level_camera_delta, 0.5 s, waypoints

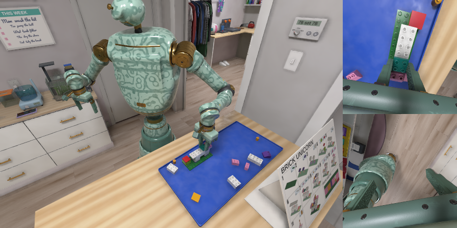R -538 538 796, 1 100 3, -95 0 32, 110. L 143 602 534, -2 100 -1, -56 0 83, 31. Base. Camera 686, -2 60 80, 100 3 0

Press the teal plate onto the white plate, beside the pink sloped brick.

R500500500 L500508501500500500469 B500500500
